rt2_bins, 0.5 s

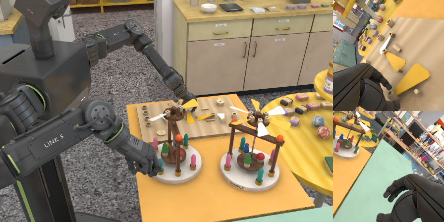R 454 -250 334, 0 0 -100, 99 17 0, 30, tips 12 18 104, 20 61 105, 6 60 105, -8 34 55, -18 33 50. L 428 486 38, -15 13 -98, -91 -40 8, 14, tips 13 -21 105, 13 -57 106, 5 -37 62, -8 -34 55, -18 -33 50. Base. Camera 668 -802 909, -22 80 -56, 97 26 -1

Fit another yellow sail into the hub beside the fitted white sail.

0 128 128 128 128 128 128 160 128 128 128 128 128 128 128 128 128 128 128 128 128 128 128 128 128 126 128 128 128 255 128 120 128 129 137 128 128 128 128 128 128 128 128 128 128 128 128 128
